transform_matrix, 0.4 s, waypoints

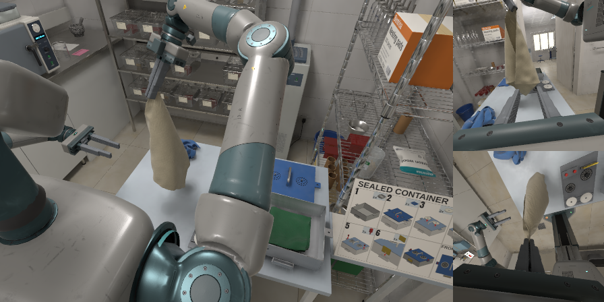R 562 121 505, -43 32 -84, -49 -87 -8, 2. L 541 329 236, 2 -99 -17, -100 -2 0, 45. Base. Camera -52 -285 912, 71 19 -68, 27 -96 2
right matrix: 0.761 -0.486 -0.429 0.562 -0.375 -0.870 0.320 0.121 -0.529 -0.083 -0.845 0.505; gripper: 0.002
left matrix: 0.001 -1.000 0.016 0.541 -0.168 -0.016 -0.986 0.329 0.986 -0.002 -0.168 0.236; gripper: 0.045
base: 0.000 0.000 0.000

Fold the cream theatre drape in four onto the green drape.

right matrix: 0.609 -0.633 -0.478 0.563 -0.499 -0.774 0.390 0.120 -0.617 0.001 -0.787 0.506; gripper: 0.003
